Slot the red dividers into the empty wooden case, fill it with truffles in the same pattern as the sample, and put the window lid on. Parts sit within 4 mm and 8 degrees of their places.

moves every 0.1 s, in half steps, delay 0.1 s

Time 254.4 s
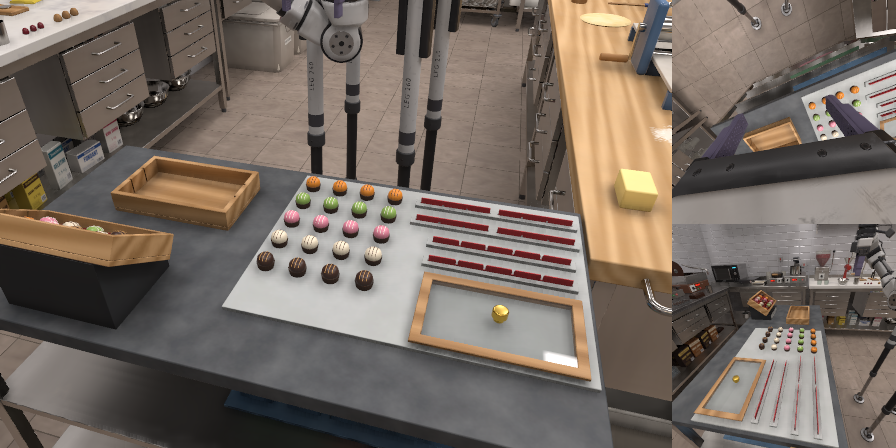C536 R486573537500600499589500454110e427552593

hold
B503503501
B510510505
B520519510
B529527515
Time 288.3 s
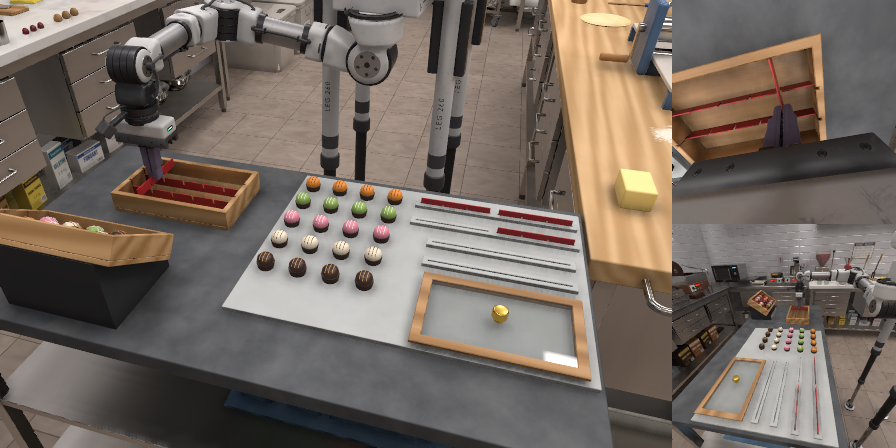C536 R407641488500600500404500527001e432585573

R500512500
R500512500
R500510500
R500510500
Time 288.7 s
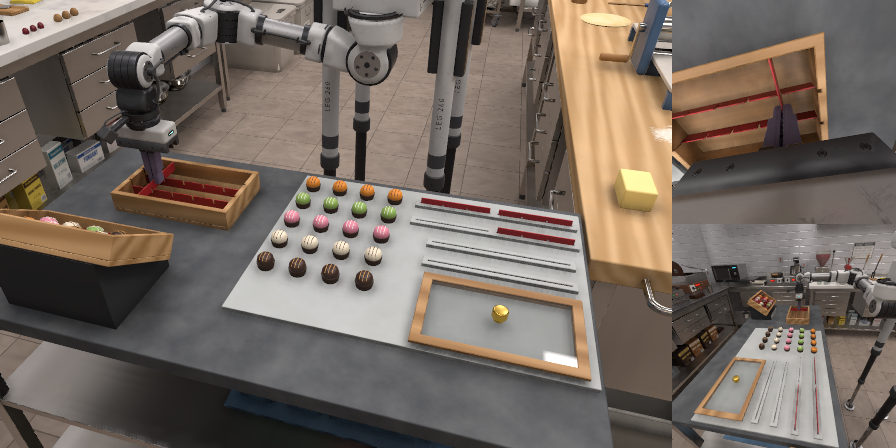C536 R407643488500600500404500527001e432586574

R500512500
R500512500
R500510500
R500508502
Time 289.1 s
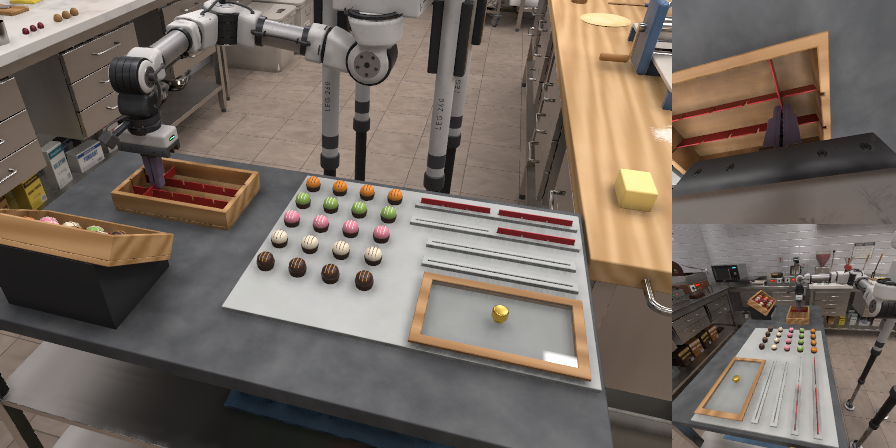C536 R407646488500600500404500527001e432587574

hold
hold
hold
R500500500502500500512
hold
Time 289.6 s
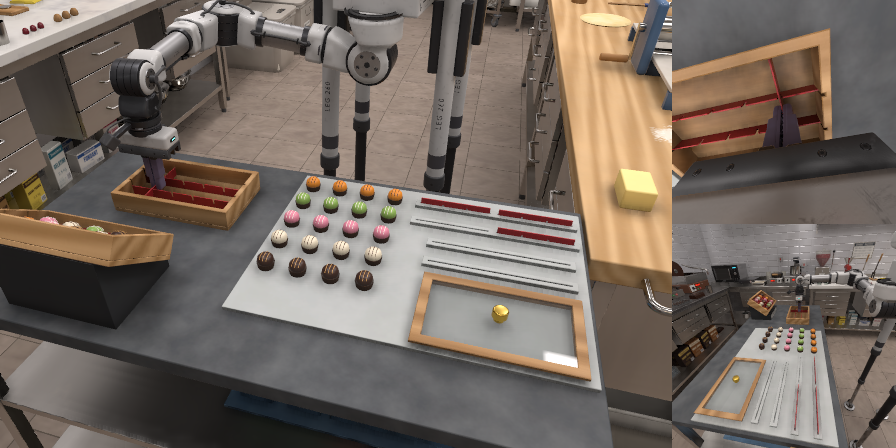C536 R407647488500600500404500527001e432588574

hold
hold
hold
hold
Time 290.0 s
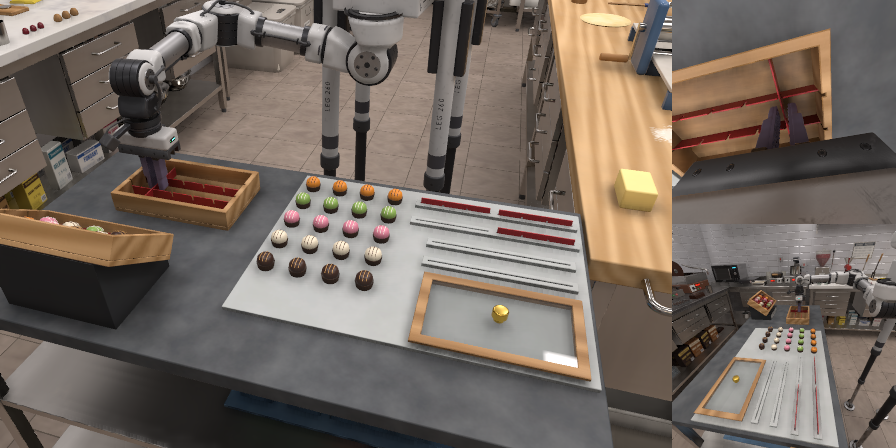C536 R407647488500600500404500527013e432588573

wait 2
R500486500
R502468500
R516444497498494500500
R538430494498486500500
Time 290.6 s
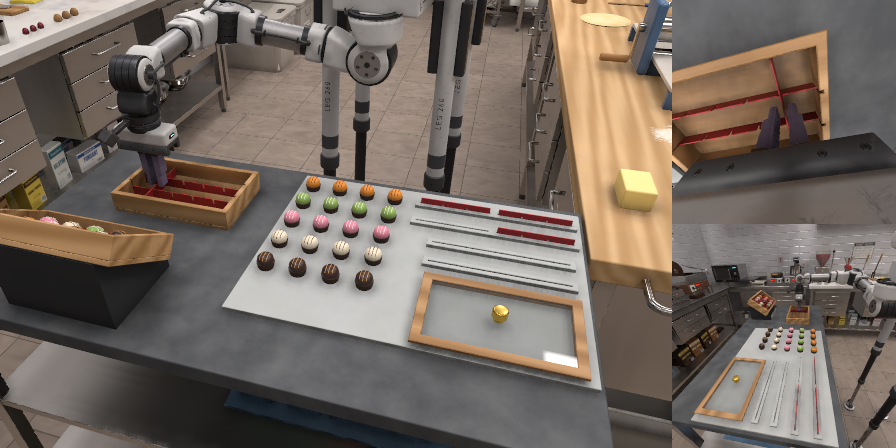C536 R408643488500600501404500527013e432586573

R574438492500476500500
R606458487502466498519
R622478485502462498500
R626490484500462500500
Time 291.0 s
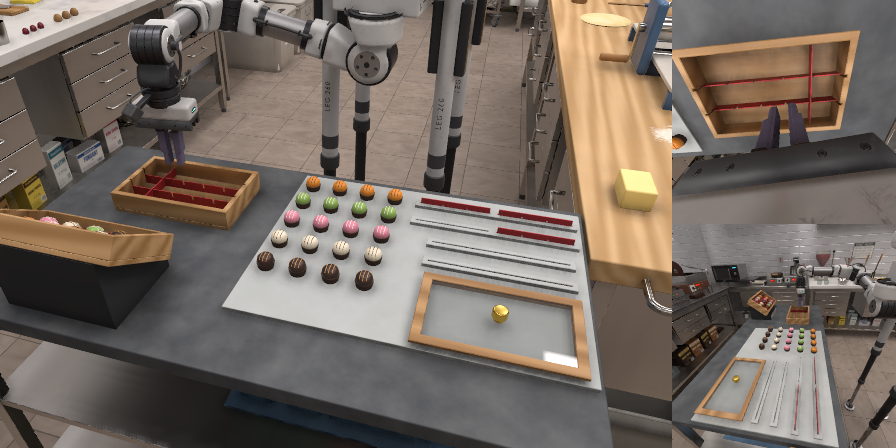C536 R423631486500600500400500510013e434579574

R628496484500462500500
R628498484502462498500
R628500484502462498500e495502458
R628502484500462498500
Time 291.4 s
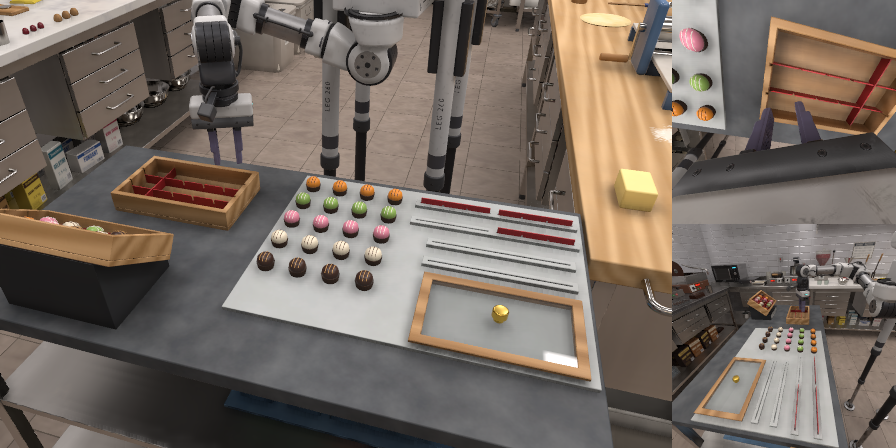C536 R453629483499600500403499478032e434577568

R630502484500462498500
R630500484500462498500
R630500484500462498500
R628500484500462498500
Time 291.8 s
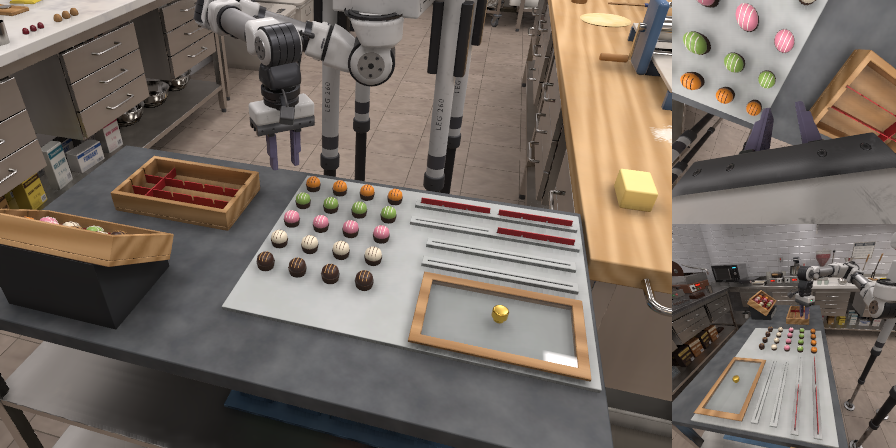C536 R478629480499600500411499454032e434575557

R628500484500462498500
R628500484500462498500
R628500486500462500500
R628500484500462500500
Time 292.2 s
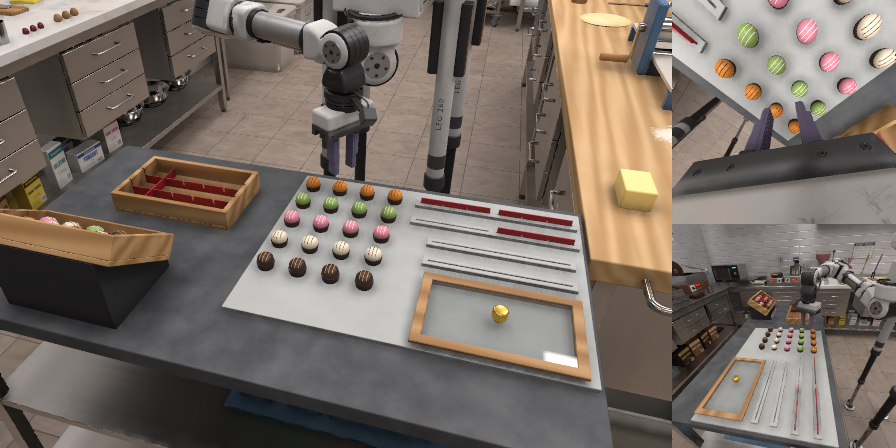C536 R506629476500600500428500430032e439572535

R630502484500464498500e556516375
R628504486500464498500e566532373
R626508486500462498500
R620514486500464500500
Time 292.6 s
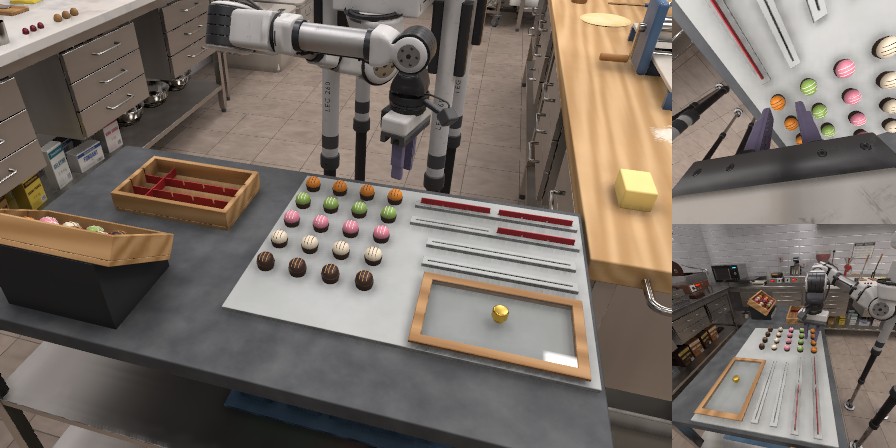C536 R537630473500600500454500411032e457574502

R598522489500470500500
R570526491500478498500
R538524494500488498500
R516516498
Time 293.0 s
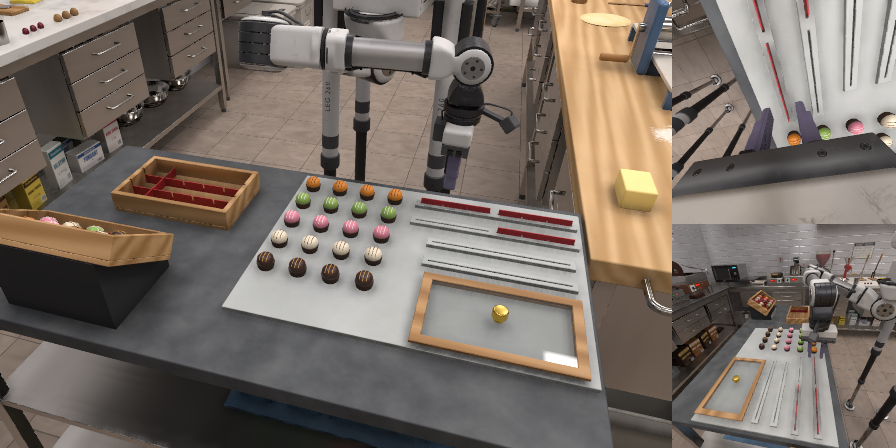C536 R556635471500600500473500404032e470575489

R504508499
hold
hold
hold
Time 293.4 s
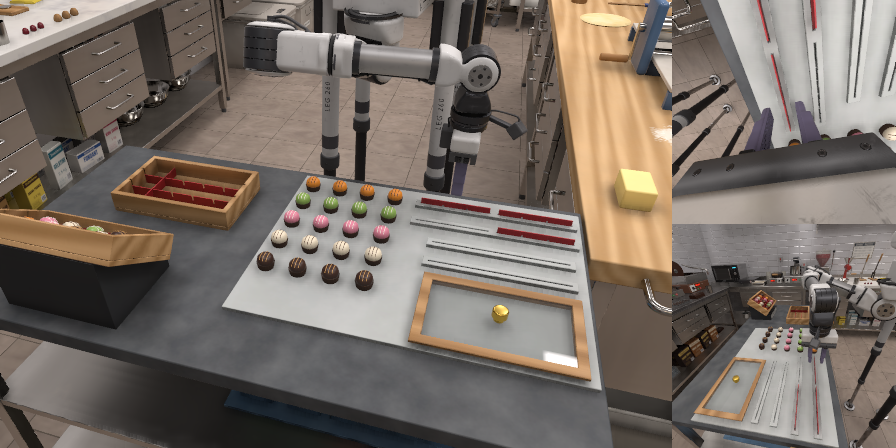C536 R557636470500600500473500404032e470576489

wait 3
R500514500500500500484
R502528502
R502540502
R502546502
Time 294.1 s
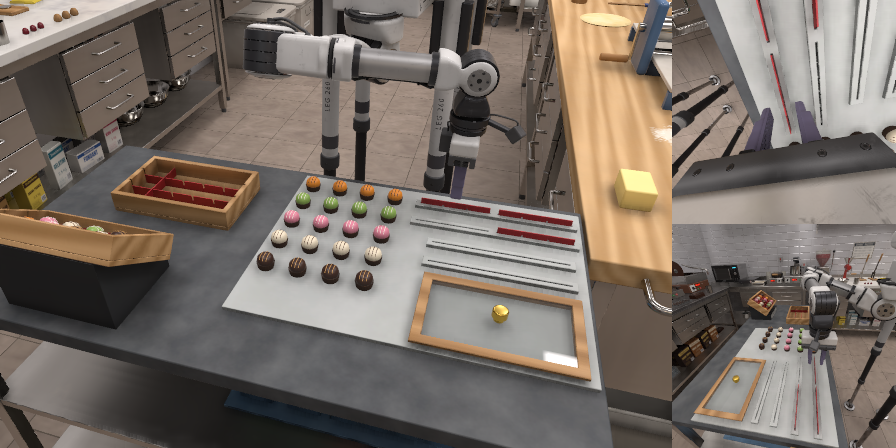C536 R557639471500600500473500404032e470577489

R500536502
R500520500
R500508500500502500500
hold
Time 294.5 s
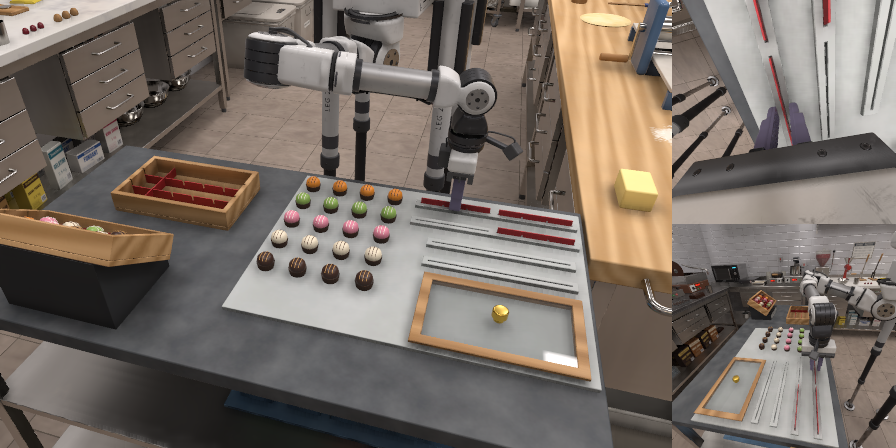C536 R558646471500600500473500404016e470580487

R500500500
R500500500500500500484
hold
hold
hold
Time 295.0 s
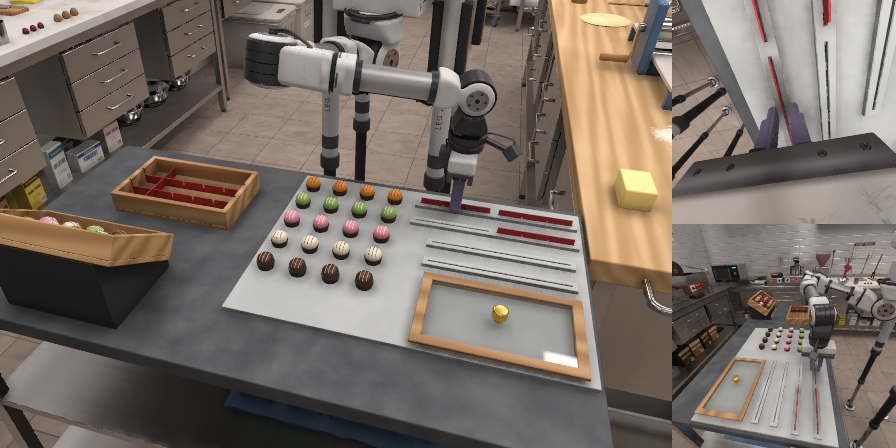C536 R558647471500600500473500404014e471580487

hold
hold
hold
hold
R500488500
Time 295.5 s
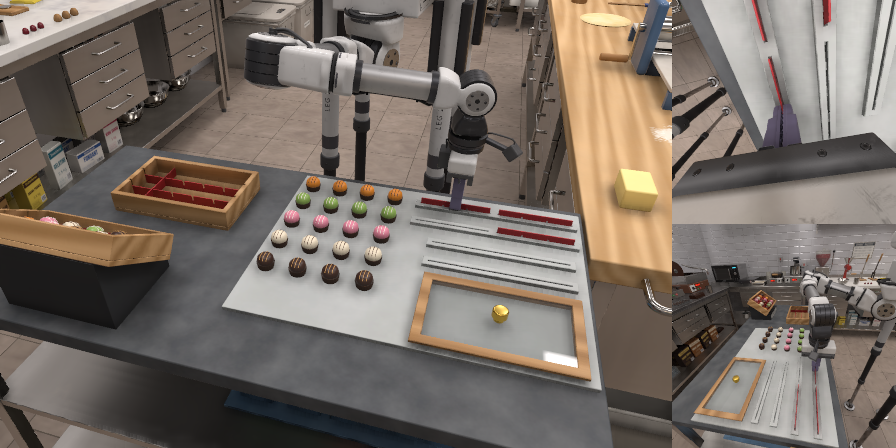C536 R558647471500600500473500404001e471580487

R496472501
R482450502
R462434504500504500500
R426438508500520500500
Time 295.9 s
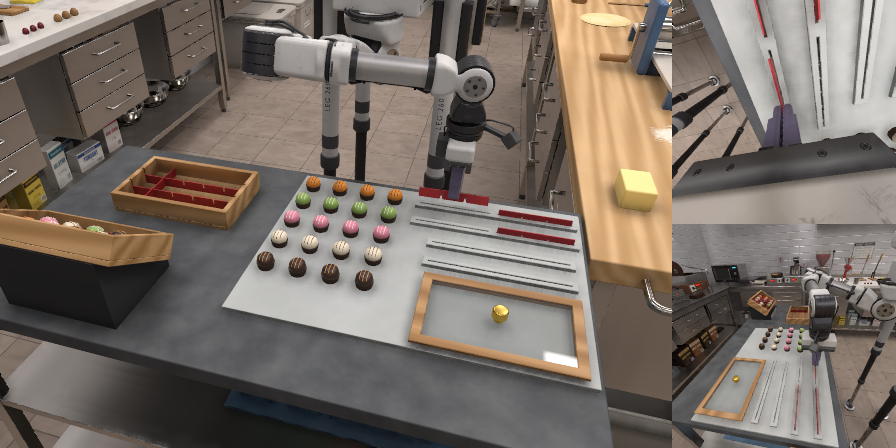C536 R555639471500600500472500404001e469577489

R392452512500536500500
R374470514500542500500e408500602
R370484513502544500500
R370496513502544502500
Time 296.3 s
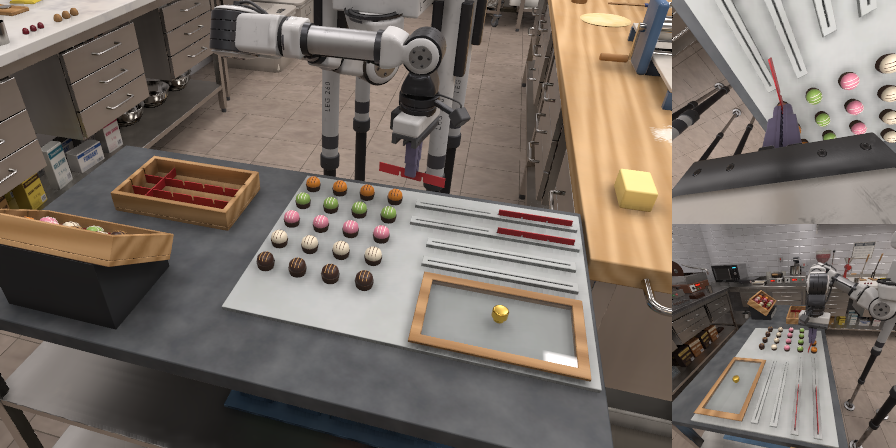C536 R531630474500600499448500414001e452574507

R370500513500544502500
R368500515500544502500
R368500513500544500500
R368502513500544500500
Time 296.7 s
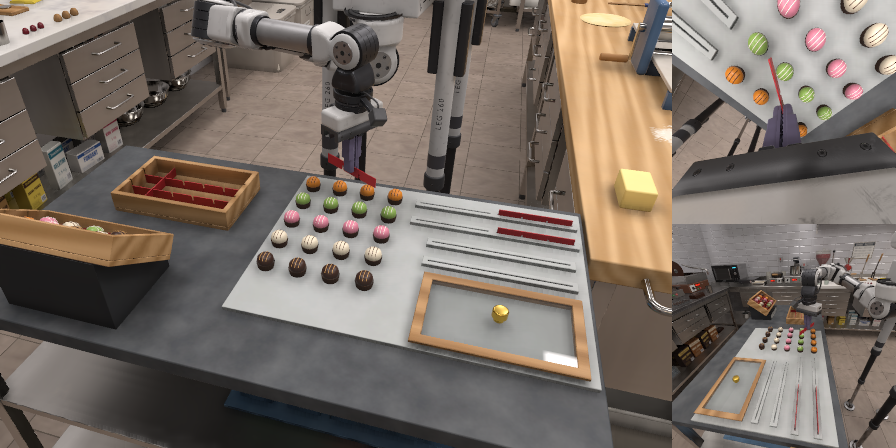C536 R499629477501600500420500440001e436577539

R368502513500544502500
R370500513502542502500
R370500515500542502500
R370500513500544502500
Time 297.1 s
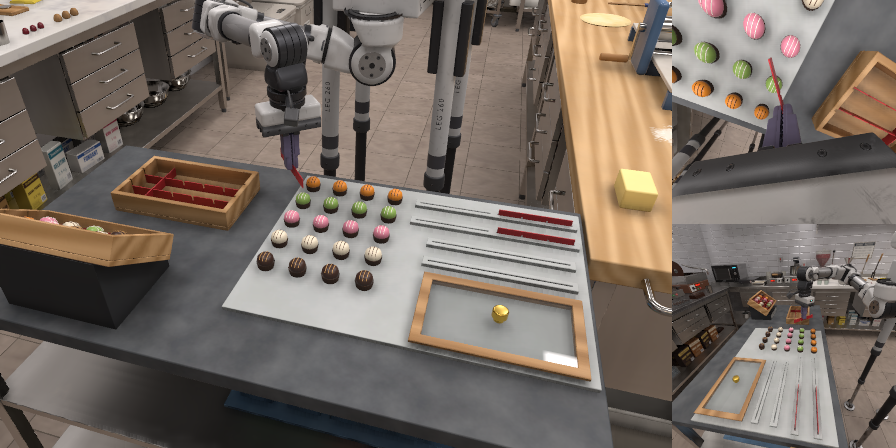C536 R474629479501600500406501465001e433579555

R370500513500544502500
R368502513500544502500
R370504513500544502500
R372510512500542502500
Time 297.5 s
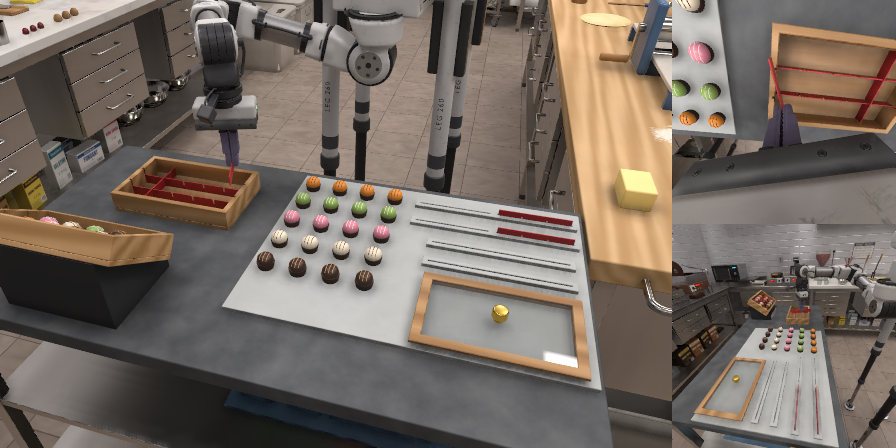C536 R445629482500600500400500498001e433581569

R379514510500540502500e498518517
R402522510498532502500e496522509
R429530505498520502500e497518505
R462526502500510502500
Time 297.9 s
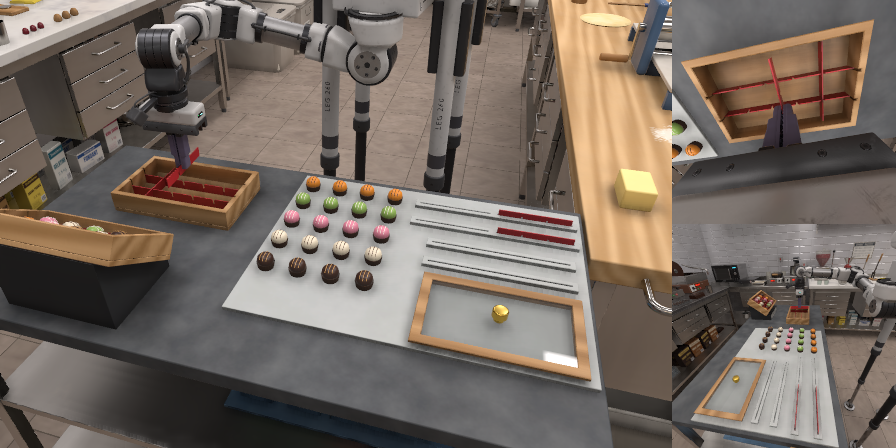C536 R422633485500600500403500525001e432584572

R487516499
hold
hold
R500500500
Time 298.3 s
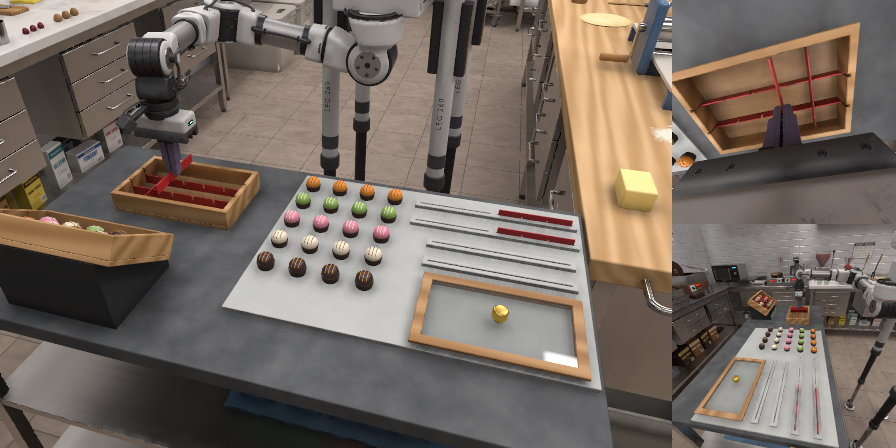C536 R418636485500600500404500527001e432586572

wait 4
R500502500
R500506500
R500508500
R500510500
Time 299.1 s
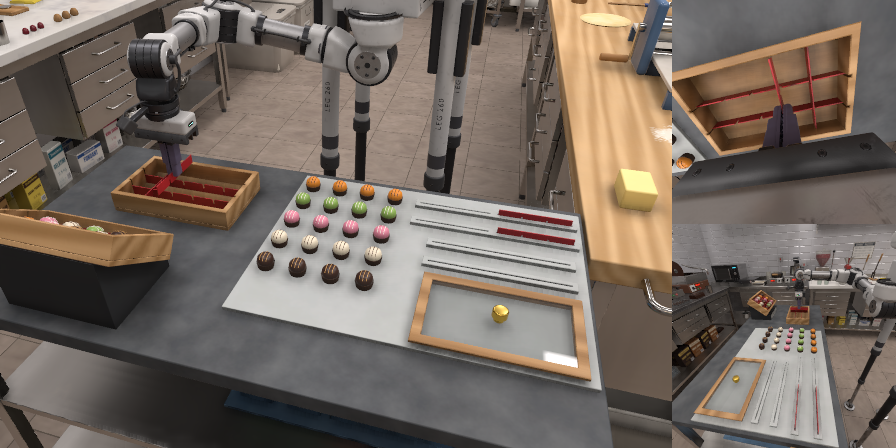C536 R418637485500600500404500527001e432586572

R500510500
R500510500
R500510500
R500512500
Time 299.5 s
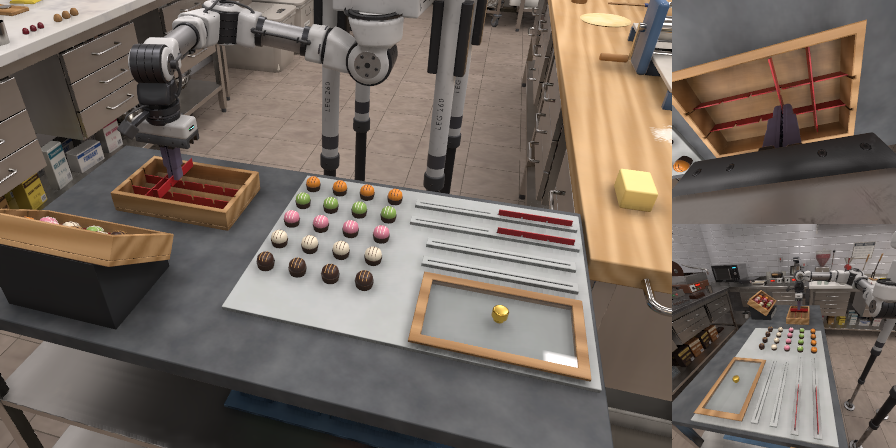C536 R418639485500600500404500527001e432587573

R500512500
R500510500
R500510500
R500510500
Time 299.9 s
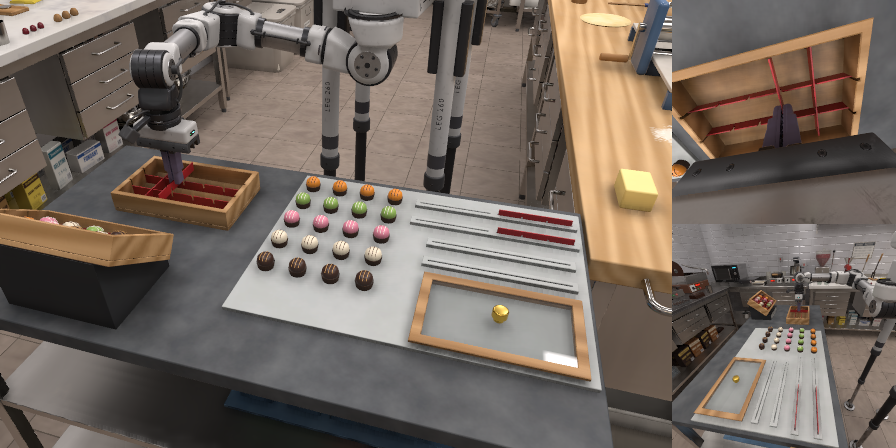C536 R418642485500600500404500527001e432588573

R500510500
R500510500
R500510500
R500510500
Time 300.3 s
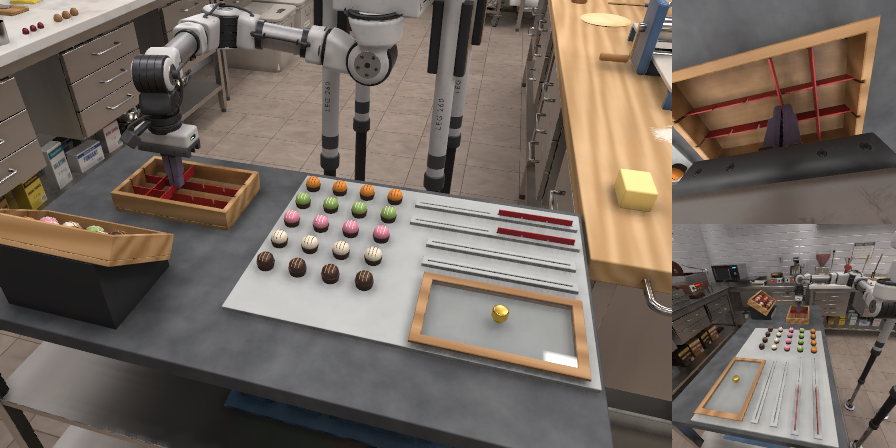C536 R418644485500600500404500527001e432589573

R500512500
R500512500
R500508500
hold
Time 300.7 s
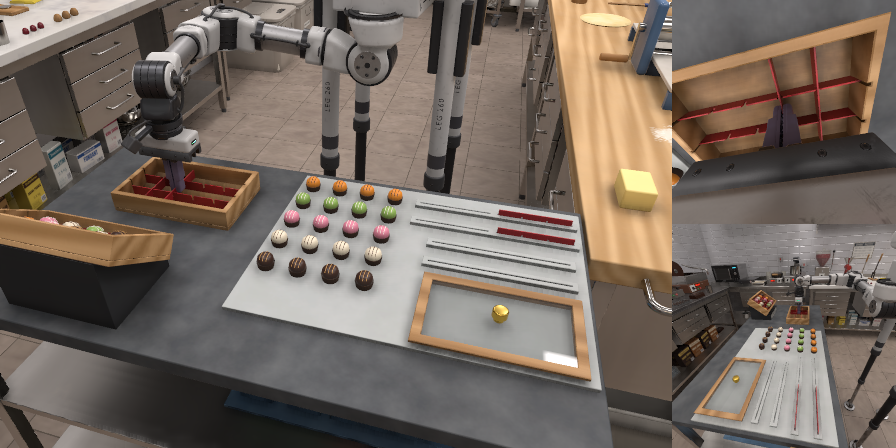C536 R418646485500600500404500527001e431590573

hold
hold
R500500500500500500512
hold
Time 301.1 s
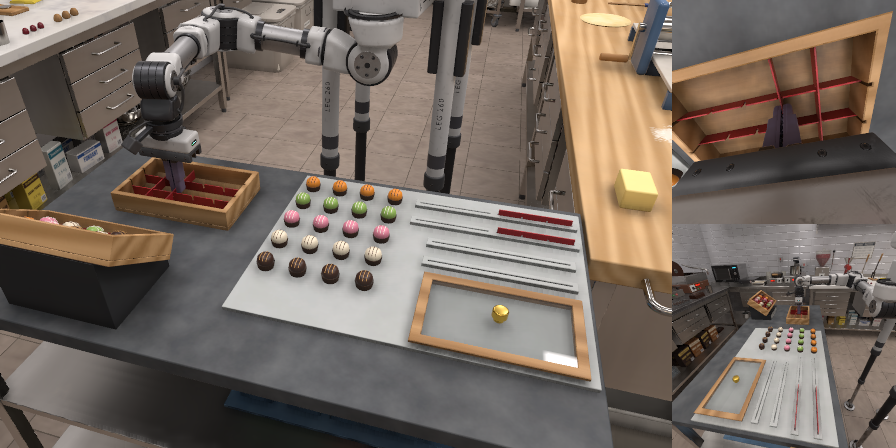C536 R418646485500600500404500527001e431590573

hold
hold
hold
hold
R500484500
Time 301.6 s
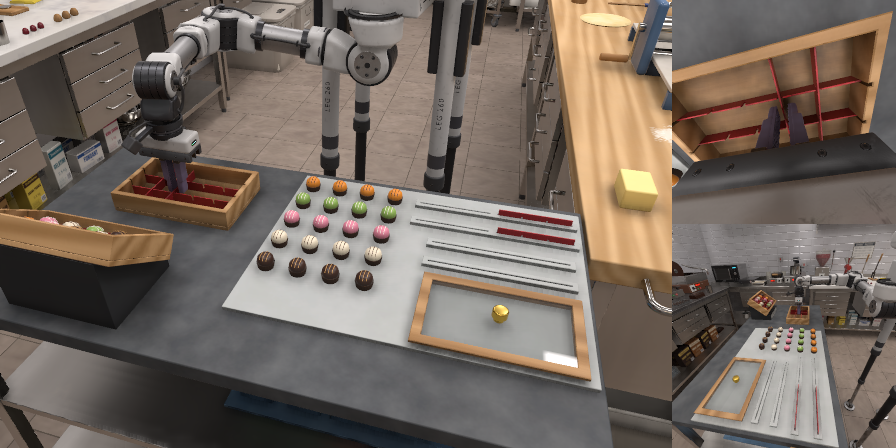C536 R418647485500600500404500527013e431590573

R504464499
R521442493500494500500
R546428488500486498500
R582440480500476498500
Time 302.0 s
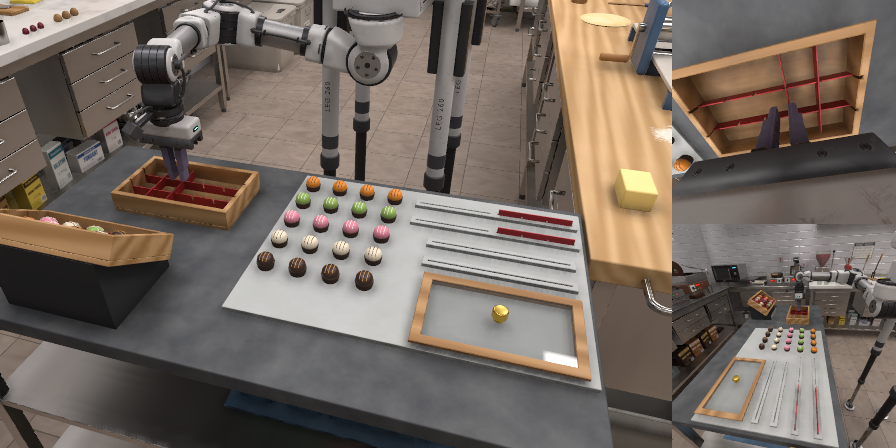C536 R423635484500600500403500522013e432585572

R611462475500468500519
R627480472500466500500
R632490469500466500500
R632496469500466500500
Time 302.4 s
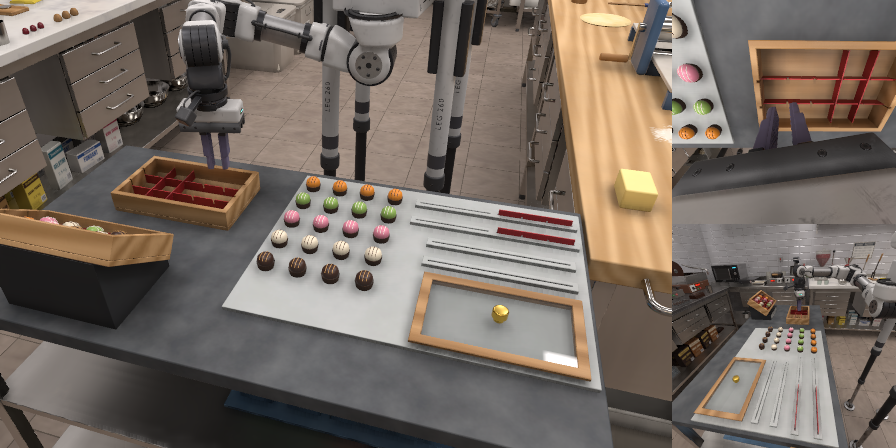C536 R446629479499600500400499501024e433581567

R630500469502466498500
R630500469502466498500
R632500469500466498500
R633500471500466498500
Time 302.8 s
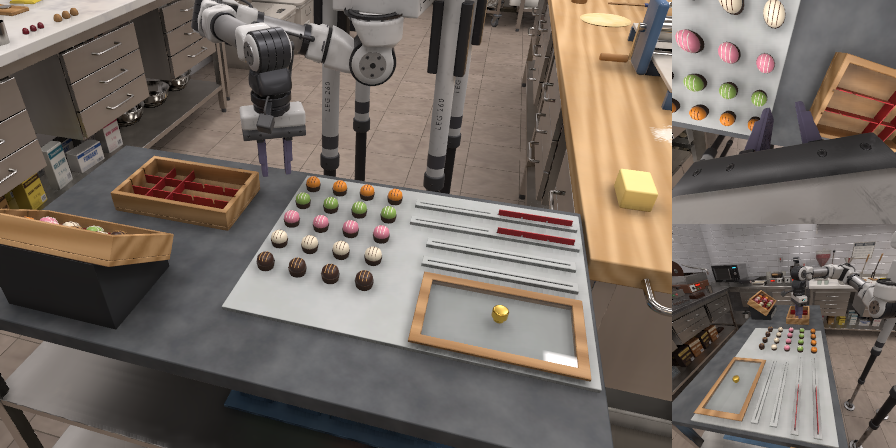C536 R478629471500600500404500472032e434577548

R633500471500466498500
R630500469500466500500e533494390
R630502469500466500500
R632502469500466498500
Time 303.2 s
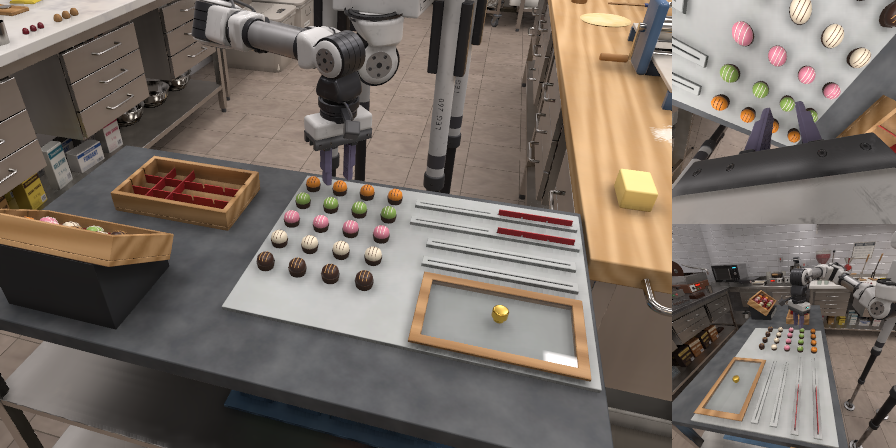C536 R504629465499600501413500451032e439576530

R633500471500466498500
R631498471500466498500
R631500471498466498500
R630500469498468500500
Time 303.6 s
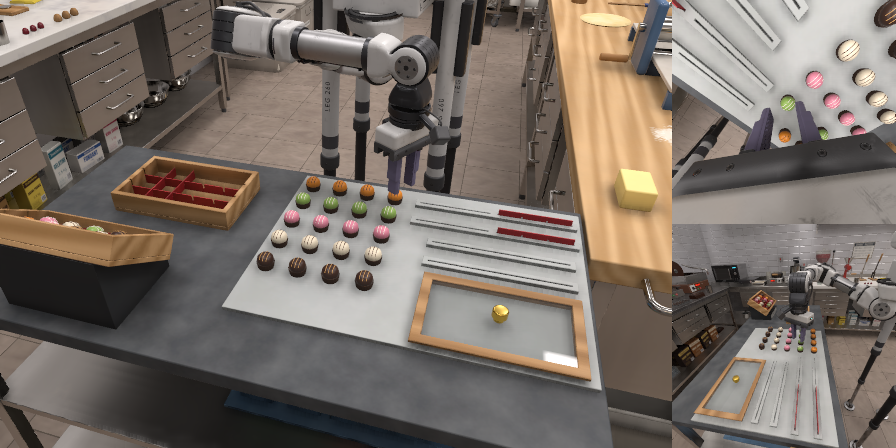C536 R532629459500600501429500430032e453574506

R630500469500466500500
R633500471500466498500
R631502471500466498500
R629508471500466498500
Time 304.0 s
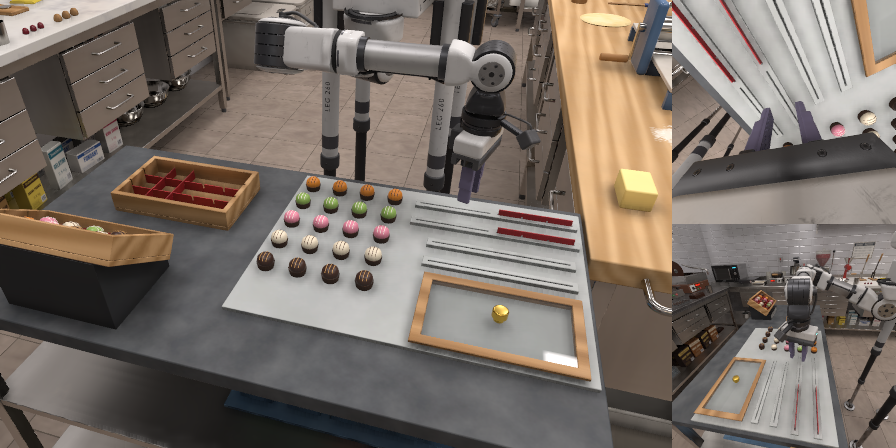C536 R565629451500600501452500412032e482574483

R623514473498468498500
R601522475498474498500
R574526482500480498500
R539524489
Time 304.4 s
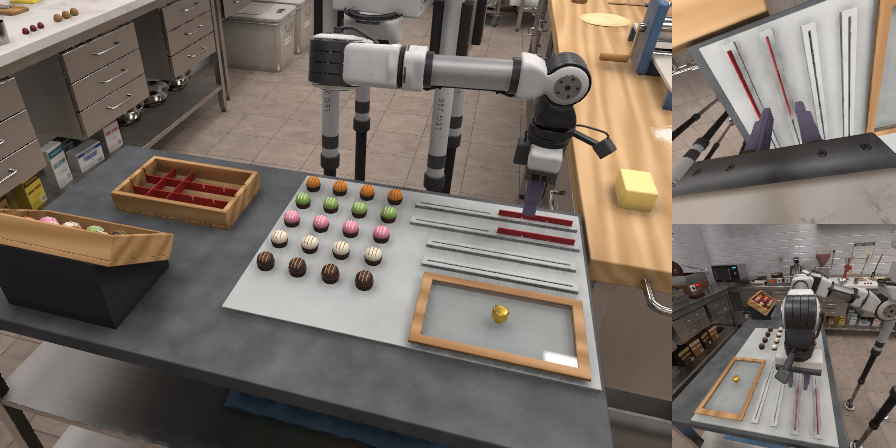C536 R587634446500600501471501404032e503578474

R513518495
R502508498498500500500
hold
hold
